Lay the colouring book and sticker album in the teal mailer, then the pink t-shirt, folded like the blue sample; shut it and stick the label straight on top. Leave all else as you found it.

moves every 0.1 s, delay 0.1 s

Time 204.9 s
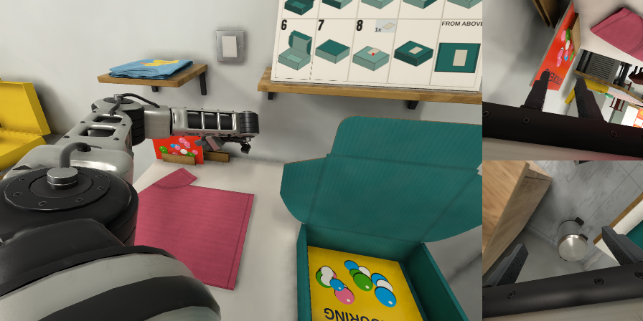C536 R595591220500600500438500578110e603546149 L467589403431549553450520416038e443545342 E552535

hold
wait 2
L501500503499499501500
L501500507498497501500
L502500511498495501500
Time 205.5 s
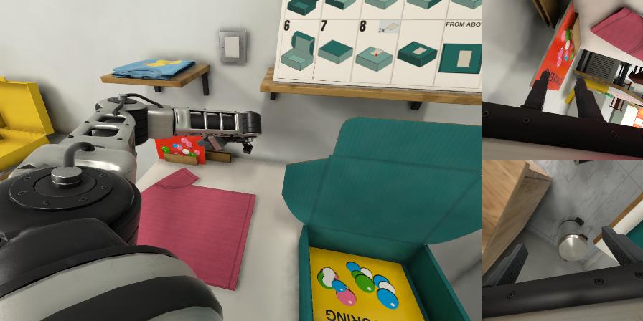C536 R595591220500600500438500578110e603546149 L468589404430549552450519416038e445545342 E552535

L502500513497494502500
L502501513497494503500
L501501512497494503500
L500501512497493502500e525500505
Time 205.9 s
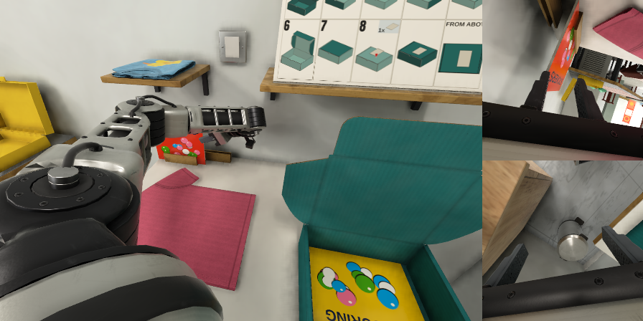C536 R595591220500600500438500578110e603546149 L469589409425549544457514411038e453547344 E552535

L500501511497493502500e525498504
L500501509497494503500e525500503
L499501507497494502500e524501502
L495502507497494502500e521501500
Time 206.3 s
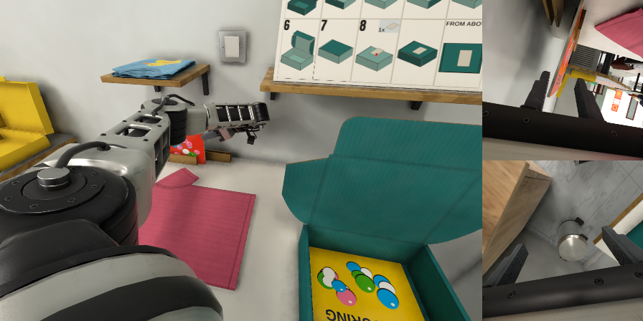C536 R595591220500600500438500578110e603546149 L469589414418548533466507406038e464547346 E552535

L491503506497495502500e517501500
L486504506498496501500
L483505506499497500500
L484505505499498500500
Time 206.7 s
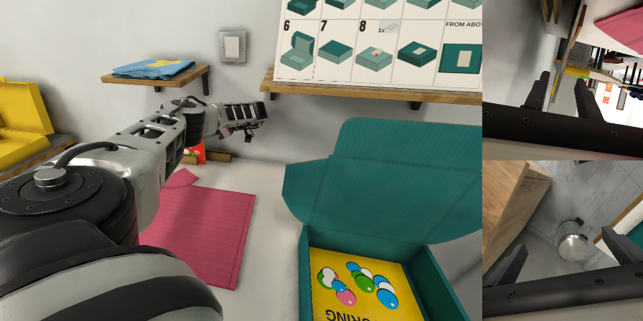C536 R595591220500600500438500578110e602546149 L465591417415547524474503403038e471548346 E552535

L489503503
L494502502
hold
hold
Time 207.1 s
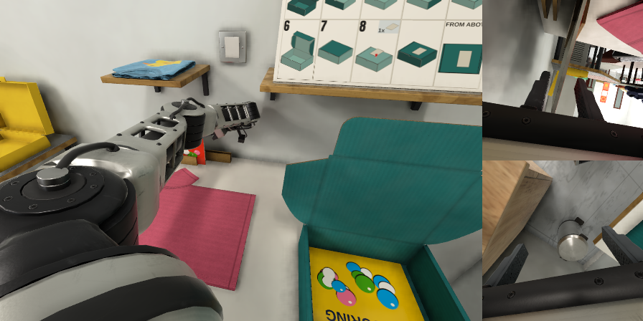C536 R595591220500600500438500578110e603546149 L460592418414547522476502403038e471549346 E552535

hold
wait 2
L499500499
hold
hold
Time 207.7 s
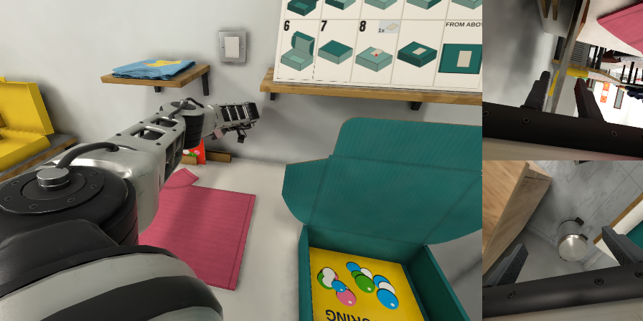C536 R595591220500600500438500578110e602546149 L459592418414547522476502403038e470549346 E552535

hold
L501501500499499500494
L501501499
L501500498500500500494
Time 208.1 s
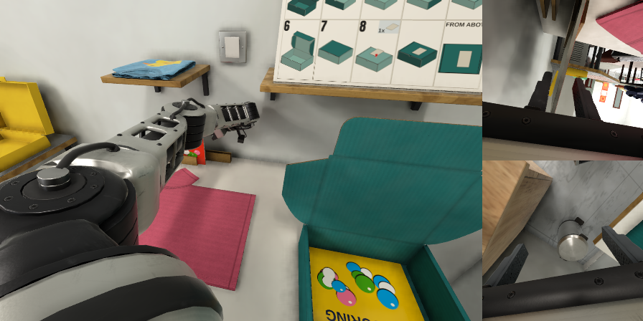C536 R595591220500600500438500578110e603546149 L460593418414547521477501403032e471549346 E552535

hold
L499500499500500500494
hold
L500500500500500500494
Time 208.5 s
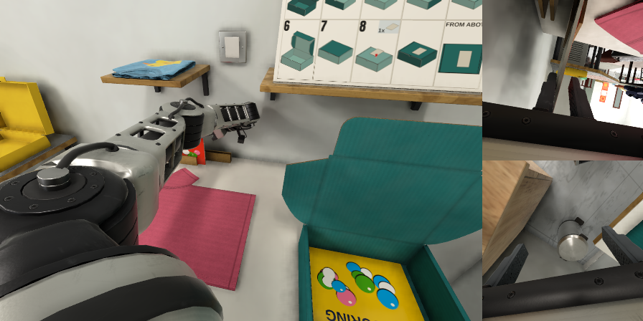C536 R595591220500600500438500578110e602546149 L460592417414547521477501403020e470549346 E552535

hold
L501500500500500500495
hold
L500500500500500500497
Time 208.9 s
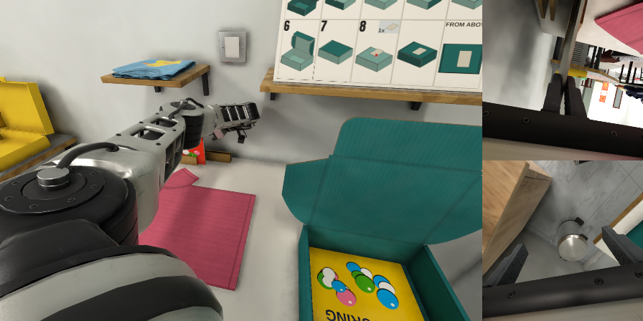C536 R595591220500600500438500578110e603546149 L460592417414547521477501403008e470549346 E552535

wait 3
L500500501501501500497
L500500501501501500504
hold
hold
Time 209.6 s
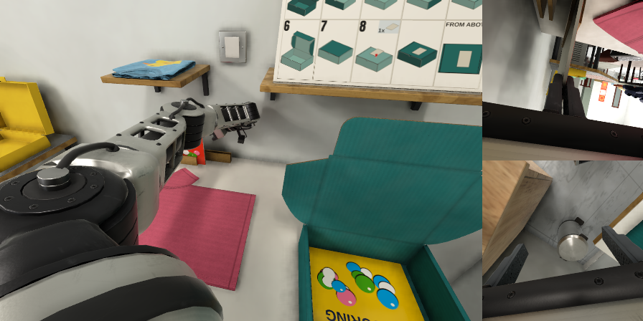C536 R595591220500600500438500578110e603546149 L460592417414547520478501403005e471549346 E552535

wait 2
L500499501
L500496501
L500494501
L500494500
L500494500
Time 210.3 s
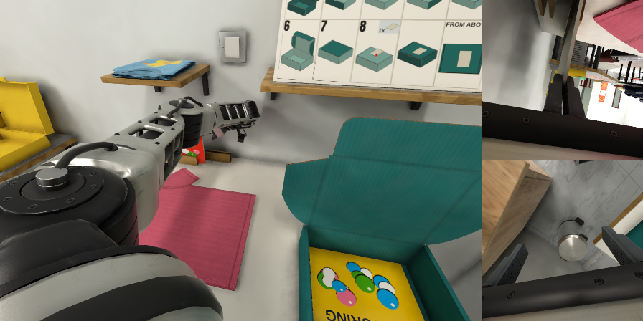C536 R595591220500600500438500578110e603546149 L460591417414548520477501403005e469548346 E552535

L500494500
L500494500501502500500
L499494500
L500494501502501501500
